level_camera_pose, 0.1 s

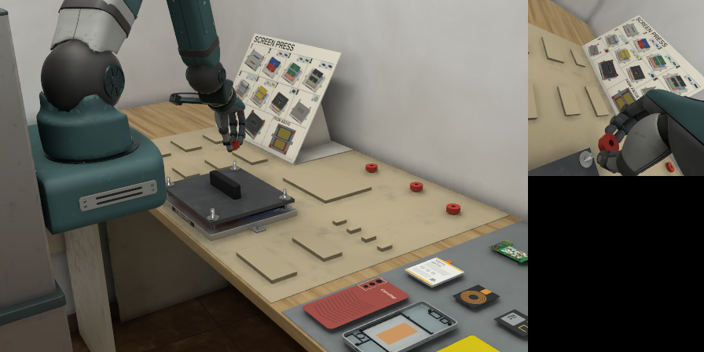R -86 463 1411, 5 99 13, 37 -14 92, 21, tips 15 27 124, 24 64 125, 7 63 125. Base. Camera 568, -1 36 93, 100 3 0
R478616603505599513537486592021t500500500i500500500m500500500 B500500500

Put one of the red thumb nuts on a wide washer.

R478617603505599513537486592007t501511497i499496499m500495498
